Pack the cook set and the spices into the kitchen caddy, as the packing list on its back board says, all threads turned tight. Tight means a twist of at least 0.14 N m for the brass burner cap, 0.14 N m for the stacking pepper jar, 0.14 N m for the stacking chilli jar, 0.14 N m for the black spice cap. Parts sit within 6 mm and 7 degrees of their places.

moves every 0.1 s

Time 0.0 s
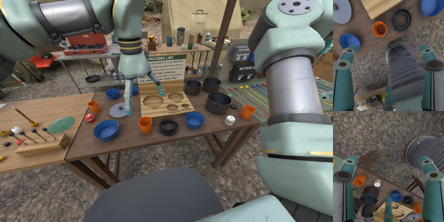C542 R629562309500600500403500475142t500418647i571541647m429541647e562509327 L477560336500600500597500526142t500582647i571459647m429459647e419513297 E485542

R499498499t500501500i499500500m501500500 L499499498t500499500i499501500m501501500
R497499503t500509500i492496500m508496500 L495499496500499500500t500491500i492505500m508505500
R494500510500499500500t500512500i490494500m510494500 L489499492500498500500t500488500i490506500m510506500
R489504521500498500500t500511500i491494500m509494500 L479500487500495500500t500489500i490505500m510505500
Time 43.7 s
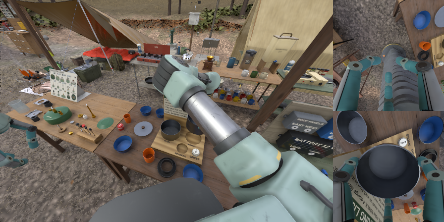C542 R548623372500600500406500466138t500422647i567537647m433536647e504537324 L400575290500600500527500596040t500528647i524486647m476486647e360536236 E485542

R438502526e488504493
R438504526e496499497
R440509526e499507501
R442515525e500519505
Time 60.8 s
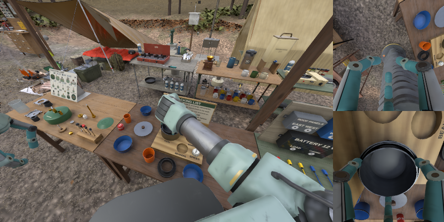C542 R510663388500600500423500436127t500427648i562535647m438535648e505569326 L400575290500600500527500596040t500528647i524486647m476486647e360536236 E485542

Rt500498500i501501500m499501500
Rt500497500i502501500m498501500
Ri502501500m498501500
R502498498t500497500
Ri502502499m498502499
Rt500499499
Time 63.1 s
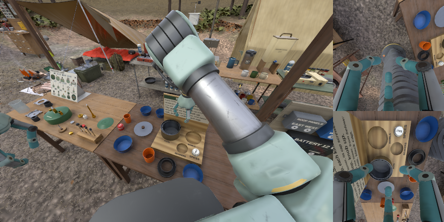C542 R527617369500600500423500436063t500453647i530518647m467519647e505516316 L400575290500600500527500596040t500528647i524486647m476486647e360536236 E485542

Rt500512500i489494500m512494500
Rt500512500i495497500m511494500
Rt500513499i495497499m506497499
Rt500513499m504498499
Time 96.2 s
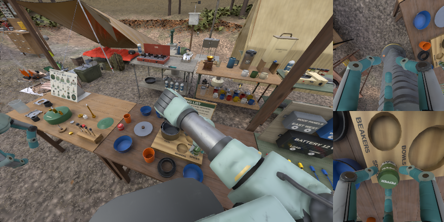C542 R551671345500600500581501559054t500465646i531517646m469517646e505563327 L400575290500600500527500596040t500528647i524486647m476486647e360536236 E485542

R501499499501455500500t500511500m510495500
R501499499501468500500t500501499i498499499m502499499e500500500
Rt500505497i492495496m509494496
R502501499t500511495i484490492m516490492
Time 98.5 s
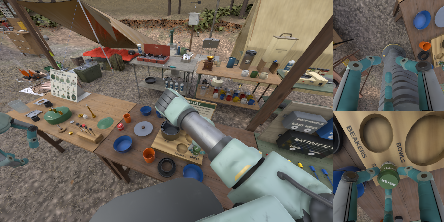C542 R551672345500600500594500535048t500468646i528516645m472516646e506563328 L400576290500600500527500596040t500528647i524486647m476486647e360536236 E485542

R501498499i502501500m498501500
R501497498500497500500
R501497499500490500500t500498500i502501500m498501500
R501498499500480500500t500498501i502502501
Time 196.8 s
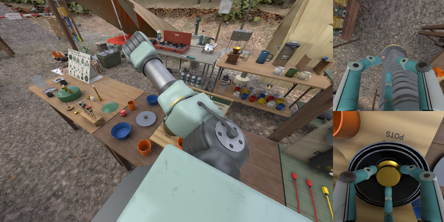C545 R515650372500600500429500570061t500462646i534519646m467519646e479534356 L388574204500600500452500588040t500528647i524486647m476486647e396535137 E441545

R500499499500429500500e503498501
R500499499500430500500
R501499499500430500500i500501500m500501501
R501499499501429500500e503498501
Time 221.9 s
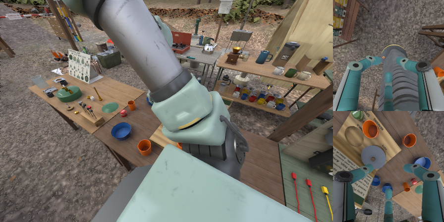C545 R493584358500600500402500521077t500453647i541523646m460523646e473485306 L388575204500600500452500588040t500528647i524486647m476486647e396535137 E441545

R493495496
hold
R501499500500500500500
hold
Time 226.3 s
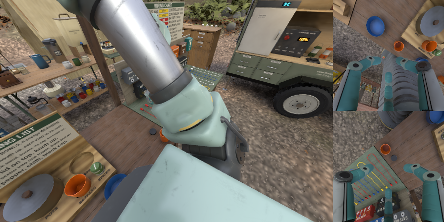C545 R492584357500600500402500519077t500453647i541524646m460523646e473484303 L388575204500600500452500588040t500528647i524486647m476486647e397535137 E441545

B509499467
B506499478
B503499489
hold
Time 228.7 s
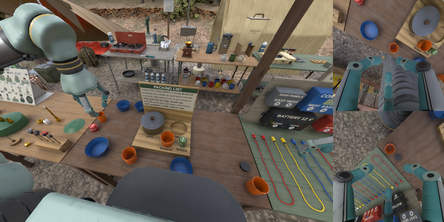C545 R615584282500600500485500599077t500453647i541524646m460523646e558484283 L436574329500600500567500575040t500528647i524486647m476486647e376535299 E511545

hold
hold
hold
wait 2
L494502500
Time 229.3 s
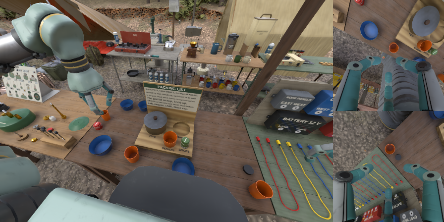C545 R616584280500600500487500599077t500453647i541524646m460523646e559484282 L438574330500600500568500573040t500528647i524486647m476486647e377535301 E513545

L485507501
L475517502
L468527503t500504500i503498500m497498500
L464537504t500508500i507496500m493496500
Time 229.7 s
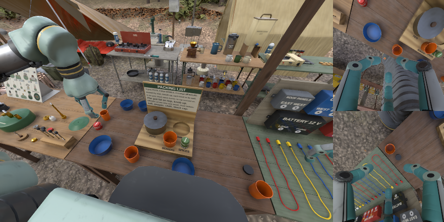C545 R616584280500600500487500599077t500453647i541524646m460523646e559484282 L431580331500600500568500573041t500529647i525486647m475486647e373539296 E513545

L462545505t500503500i503498500m497498500
L462550504t500509500i508495500m492495500
L463554504t500503500i503498500m497498500
L466556503t500511500i510494500m490494500
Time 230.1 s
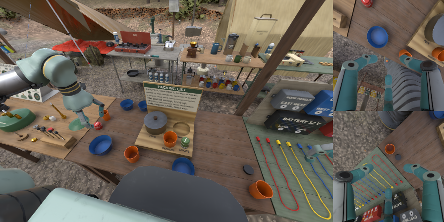C545 R616584280500600500487500599077t500453647i541524646m460523646e559484282 L418597333500600499568500573059t500538647i532481647m468481647e367548287 E513545

L468557503t500503500i503498500m497498500
L471558503t500510500i509495500m491495500
L473559503t500503500i503498500m497498500
L477560502t500510500i509495500m491495500
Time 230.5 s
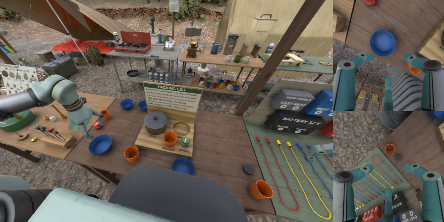C545 R617584280500600500487500599077t500453647i541524646m460523646e559484282 L406620335500600499568501573076t500546647i540477647m460477647e363554280 E513545

L480560501t500516500i514492500m486492500
L484556500t500522500i520488500m480488500
L488550500t500525500i523487500m477487500
L493539500m483490499
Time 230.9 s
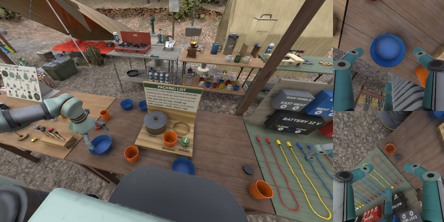C545 R617584280500600500487500599077t500453647i541524646m460523646e560484282 L401637336500600499568501573123t500570647i560465648m440465648e363558280 E513545

L496528500t500510499i509495499m491495499
L498515499
hold
hold
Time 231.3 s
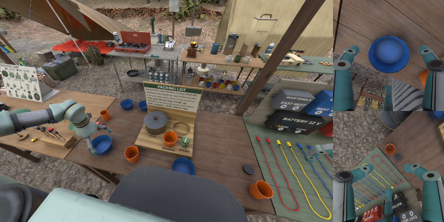C545 R617584280500600500487500599077t500453647i541524646m460523646e560484282 L400645336500600500568500573142t500580646i568460647m431460647e364559282 E513545

hold
hold
L501505499
L502511500
L502520499
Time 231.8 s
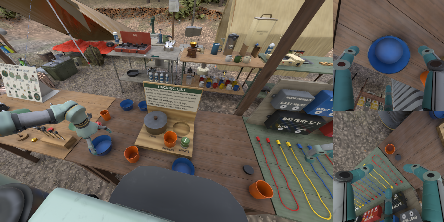C545 R617584280500600500487500599077t500453647i541524646m460523646e559484282 L400647336500600500568500573142t500580646i569460647m431460647e364559282 E513545

L502525499e505502514
L501525499
L500520500
L500515499
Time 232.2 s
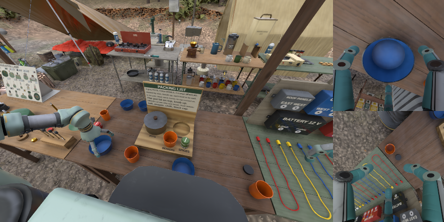C545 R617584280500600500487500599077t500453647i541524646m460523646e559484282 L400655336500600500568500573142t500580646i569460647m431460647e366560286 E513545

L500511498
L501506499
hold
hold
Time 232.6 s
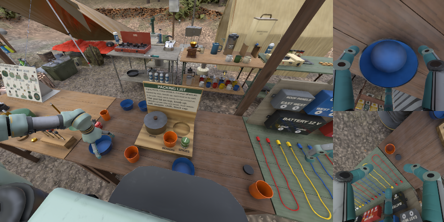C545 R617584280500600500487500599077t500453647i541524646m460523646e559484282 L400659336500600500568500573142t500580646i569460647m431460647e367561288 E513545

Lt500495500i497502500m503502500
Lt500487500i490506500m510506500
Lt500488500i490506500m510506500
Lt500491500i492505500m508505500
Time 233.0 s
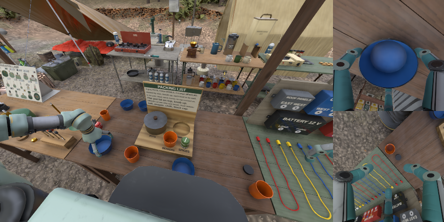C545 R617584280500600500487500599077t500453647i541524646m460523646e559484282 L400659336500600500568500573123t500569646i560465646m439465646e367561287 E513545

Lt500504501i499500501m501500501
Lt500500502i494503502m506503502
Lt500495502i489506503m511506503
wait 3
L501492499
L501484498
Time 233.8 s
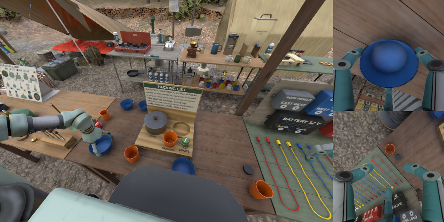C545 R617584280500600500487500599077t500453647i541524646m460523646e559484282 L400659336500600500568500573123t500571648i560466648m440466648e367561287 E513545

L502471499501498500500
L503460499501495500500
L508446501500491500500
L514437502500489500500
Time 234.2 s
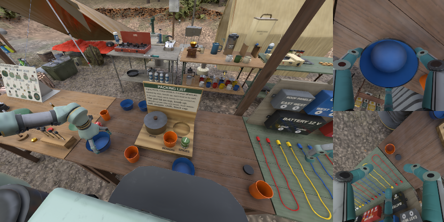C545 R617584280500600500487500599077t500453647i541524646m460523646e560484282 L401649336500600500566500576123t500571648i560466648m440466648e365559283 E513545

L524433504500486500500
L534434507500484500500
L547441510500482500500
L557450513499481500500e522483543
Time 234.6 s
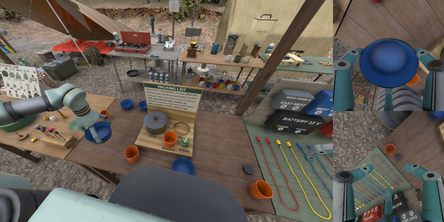C545 R617584280500600500487500599077t500453647i541524646m460523646e560484282 L409627339500600501552499585123t500571648i560466648m440466648e366555286 E513545

L564462514499479500500e530481552
L568472516500478500500
L571481516500478500500
L573487516500477500500
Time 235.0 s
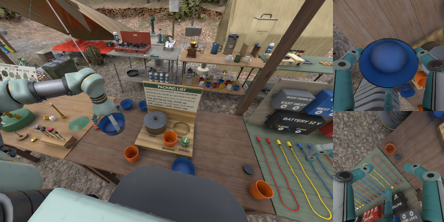C545 R617583280500600500487500599077t500453647i541524646m460523646e559484281 L434614344500600500526500597123t500571648i560466648m440466648e377549303 E513545

L574492516500477500500
L574495516500476500500
L574497517501476500500
L574498516501476500500
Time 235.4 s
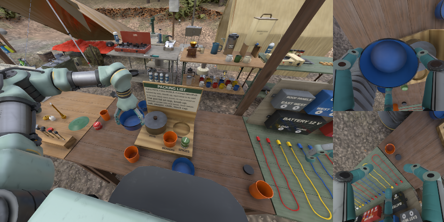C545 R616583280500600500487500599077t500453647i541524646m460523646e559484281 L458612351499600500498500600123t500571648i560466648m440466648e395548321 E513545

L574499516501476499500
L574500516500476499500
L573502517500477499500
L573505517501478500500
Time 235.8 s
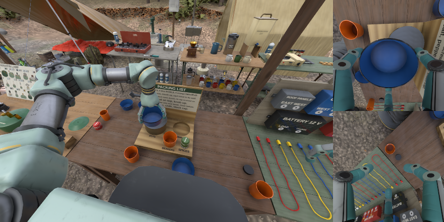C545 R616583279500600500487500599077t500453647i541524646m460523646e559484281 L484613357499600500470500596123t500571648i560466648m440466648e418550333 E513545

L572509516501478500500
L572514516501479500500
L569523515501479499500
L564533515501481499500
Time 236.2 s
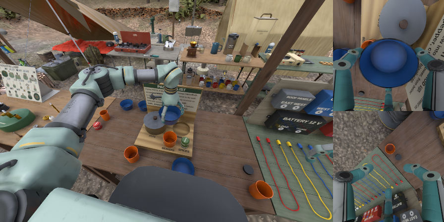C545 R616583279500600500487500599077t500453647i541524646m460523646e558484281 L508618363499600500447500585123t500571648i560466648m440466648e442555339 E513545

L554544513501482499500
L543552510501484500500
L528555506501487500500
L516551503501490500500
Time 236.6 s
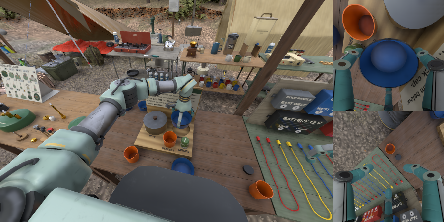C545 R616584279500600500487500599077t500453647i541524646m460523646e558484281 L525635367499600500431500573123t500571648i560466648m440466648e462567337 E513545

L507541502501493499500
L502530500
L499517500501498499500
hold
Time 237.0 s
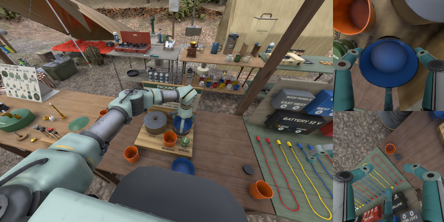C545 R616583279500600500487500599077t500453647i541524646m460523646e558484281 L527647367499600500427500568123t500571648i560466648m440466648e465575335 E513545

L499500499
hold
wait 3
L498498499
L497498499
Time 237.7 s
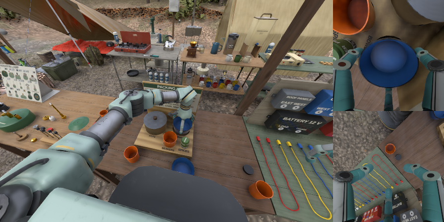C545 R616584279500600500487500599077t500453647i541524646m460523646e558484281 L527648367500600501427499568123t500571648i560466648m440466648e465575335 E513545

hold
hold
hold
L498504498
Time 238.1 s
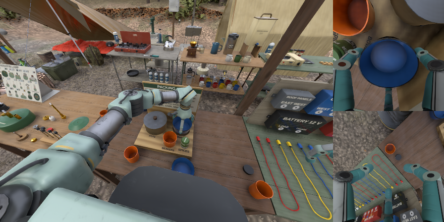C545 R616584279500600500487500599077t500453647i541524646m460523646e558484281 L527648367500600501427499568123t500571648i560466648m440466648e465575335 E513545

L498510498499500500500
L498516498
L499517499
L499515499
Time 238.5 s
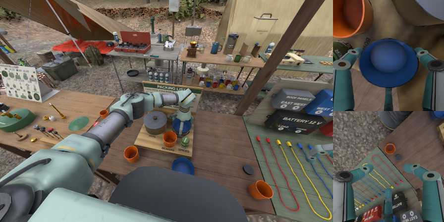C545 R616584279500600500487500599077t500453647i541524646m460523646e558484281 L526653367500600499427500568123t500571648i560466648m440466648e466578334 E513545

L499511499
L499505499
hold
L499499498
hold
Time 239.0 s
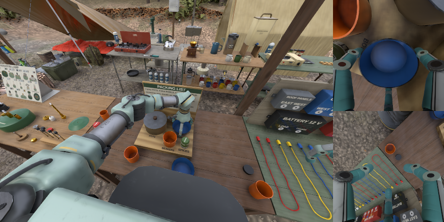C545 R616583279500600500487500599077t500453647i541524646m460523646e558484281 L526656367500600500427500568123t500571648i560466648m440466648e467580334 E513545

hold
Lt500497501i495502501m505502501
Lt500501500i500500501m500500501
Lt500501500i501499500m499499500
Lt500502500i502499500m498499500
Lt500504500i503498500m497498500
Lt500504500i503498500m497498500
Lt500503500
Lt500502499i502499499m498499499
Li502499499
hold
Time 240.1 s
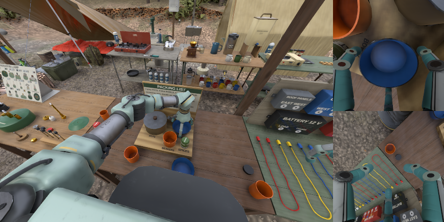C545 R616584279500600500487500599077t500453647i541524646m460523646e558484281 L526656367500600500427500568136t500577647i566463647m434462647e466580334 E513545

L499494499i501499500m499499500
L499487499i501499500m499499500
L499477498t500496501i497501501m503501501
L499468497t500492501i492505502m509505502
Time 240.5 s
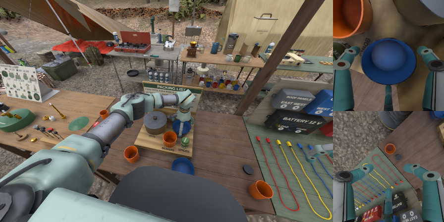C545 R616584279500600500487500599077t500453647i541524646m460523646e558484281 L526653367500600500427500568137t500577647i566462647m434462647e466578334 E513545

L498462491t500498500i499501500m501501500
L497460482t500497501i496502501m504502501
L496462468t500501500i501499500m499500500
L496467455t500497501i495503501m505503501
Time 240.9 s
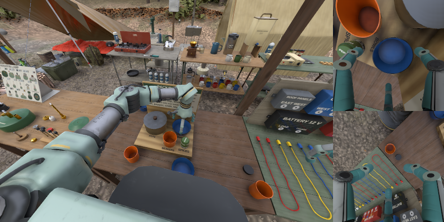C545 R616584279500600500487500599077t500453647i541524646m460523646e558484281 L526640362500600500427500568127t500572648i562464648m438464648e461571337 E513545

L496474445t500502499i503498499m497498499
L495480440i503498498
L495487437
L495492436m498499499
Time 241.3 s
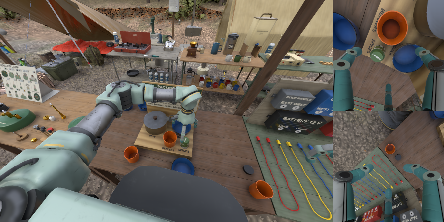C545 R616583279500600500487500599077t500453647i541524646m460523646e558484281 L525633343500600500427500568132t500574647i564463647m436463647e455568338 E513545

L495497435
L495501436
L495506436
L495511438
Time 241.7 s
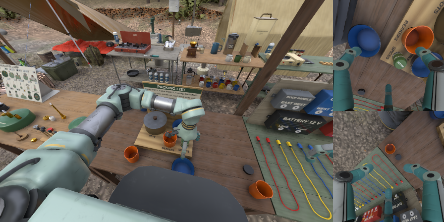C545 R616584279500600500487500599077t500453647i541524646m460523646e558484281 L524632324500600500427500568133t500574647i564463646m435463647e455571337 E513545

L496516443
L496521451
L497522463
L497521475
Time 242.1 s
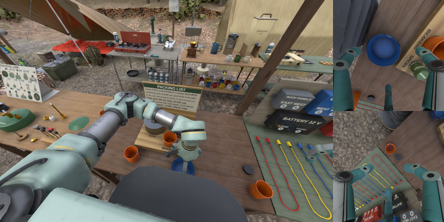C545 R616584280500600500487500599077t500453647i541524646m460523646e558484281 L522640304500600500427500568133t500574647i564463646m435463647e460579335 E513545

L498515486
L499508493
hold
hold
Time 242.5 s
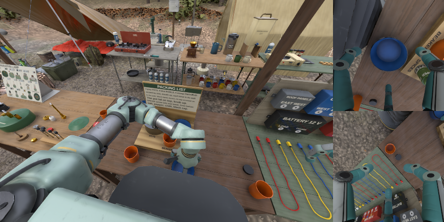C545 R616584280500600500487500599077t500453647i541524646m460523646e558484281 L522644301500600500427500568133t500574647i564463646m435463647e461582334 E513545

hold
hold
hold
L499499500
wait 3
L498505500
L498512500501500499500
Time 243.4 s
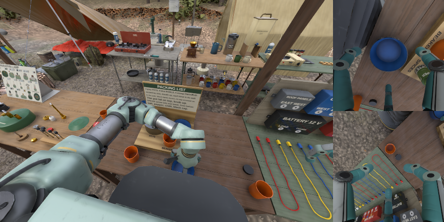C545 R616584280500600500487500599077t500453647i541524646m460523646e558484281 L522644301500600500427500568133t500574647i564463646m435463647e461582334 E513545

L498521500
L499526499
L499525499
L499521499
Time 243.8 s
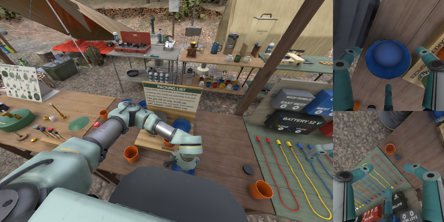C545 R616584280500600500487500599077t500453647i541524646m460523646e558484281 L522652301500600500427500568133t500574647i564463646m435463647e460588332 E513545

L499516499
L499512499
L499507499
hold
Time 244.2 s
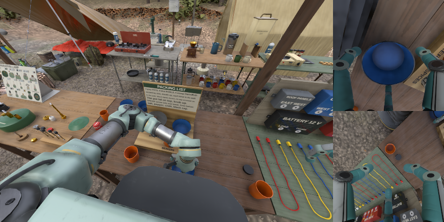C545 R616584280500600500487500599077t500453647i541524646m460523646e558484281 L522657301500600500427500568133t500574647i564463646m435463647e459591331 E513545

hold
Lt500495500i496502500m503502500
Lt500487500i489506500m510506500
Li489506500m510506500
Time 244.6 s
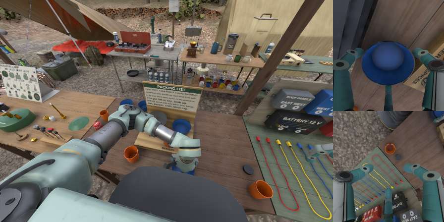C545 R616584280500600500487500599077t500453647i541524646m460523646e558484281 L522658301500600500427500568117t500565647i558466646m442466647e459591331 E513545

Li496503500m509505500
Lt500506500i498502500m501500500
Lt500502501i493504501m505503501
Lt500496501i488507501m509506501
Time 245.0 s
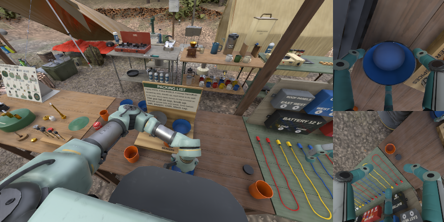C545 R616584280500600500487500599077t500453647i541524646m460523646e558484281 L522658301500600500427500568115t500568647i556468646m444468647e459591331 E513545

Lt500493501i487507501m512507501
hold
Li489506501m512505501
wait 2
L499492499
L499485499
